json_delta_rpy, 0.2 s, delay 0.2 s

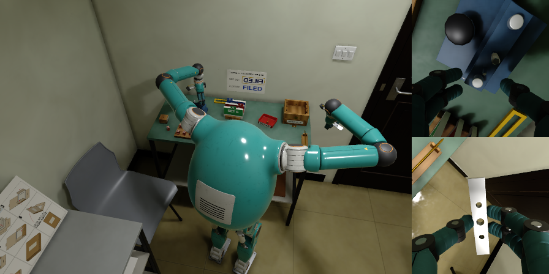R 501 -322 225, 55 -11 -83, 74 -40 54, 13, tips 0 -16 145, 12 14 147, -12 15 147. L 478 484 98, -4 -5 -100, 71 70 -6, 46, tips 0 33 145, 12 -30 147, -12 -30 146. Base. Camera -775 -342 1257, 60 38 -70, 50 -86 -4

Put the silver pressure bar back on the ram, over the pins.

{"right": {"grip": 0.00}, "left": {"position": {"x": -5.9, "y": 5.1, "z": 27.9}, "rotation": {"roll": 0.9, "pitch": -1.0, "yaw": -5.4}, "grip": 0.48}}
